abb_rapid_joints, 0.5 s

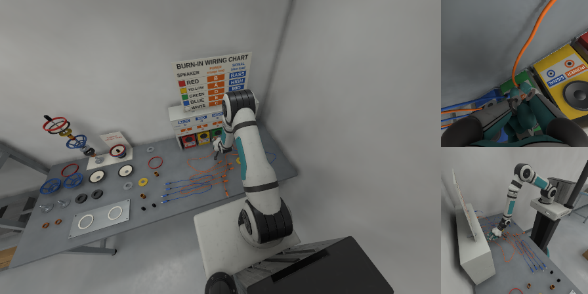R joints 6 57 111 -6 -31 2, 678 -47 41, 69 -2 -72, 72 -1 69, 33, tips 0 37 65, -15 13 82, 11 15 147, -11 14 146, 14 3 78. Torso joints 780. Base. Camera 13 162 918, 57 -20 -80, -33 -94 0
MoveAbsJ [5.7,56.6,110.5,-5.9,-31.2,1.9], vmax, fine, tool0;
g_MoveTo 33.1;
Set_thumb [0.0,37.0,64.5];
Set_index [-15.3,13.1,82.1];
Set_middle [11.0,15.2,146.7];
Set_ring [-10.7,14.3,146.4];
Set_little [14.0,2.5,78.1];
Set_torso [780.0];
Set_base [0.0,0.0,0.0];

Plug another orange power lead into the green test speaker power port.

MoveAbsJ [5.6,57.2,109.3,-5.9,-30.6,1.9], vmax, fine, tool0;
g_MoveTo 30.1;
Set_thumb [0.0,33.0,90.7];
Set_index [5.9,-2.1,23.6];
Set_middle [11.0,14.3,146.7];
Set_ring [-10.9,14.4,146.4];
Set_little [-4.7,4.8,19.5];
Set_base [-0.1,0.0,0.0];
